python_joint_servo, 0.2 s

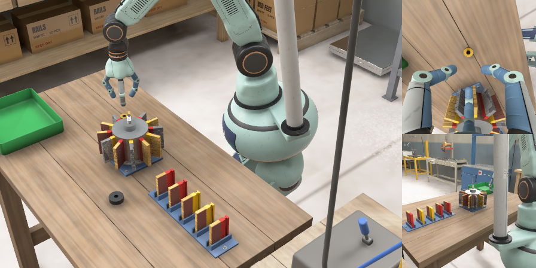R joints 10 10 116 3 44 -155, 387 -68 110, 0 0 -100, -80 59 0, 53, tips 0 -34 146, 29 17 146, -30 17 146. Torso joints 203. Base. Camera 528 1509 1120, -20 -78 -60, -97 25 0
arm.servo_j([0.170, 0.173, 2.031, 0.045, 0.761, -2.704])
arm.gripper.move(0.053)
arm.move_thumb(0.000, -0.034, 0.146)
arm.move_index(0.029, 0.017, 0.146)
arm.move_middle(-0.030, 0.017, 0.146)
torso.move(0.203)
base.move(0.000, 0.000, 0.000)

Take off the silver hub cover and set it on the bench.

arm.servo_j([0.062, 0.106, 2.002, 0.019, 0.860, -2.578])
arm.move_thumb(0.000, -0.035, 0.146)
arm.move_index(0.030, 0.017, 0.146)
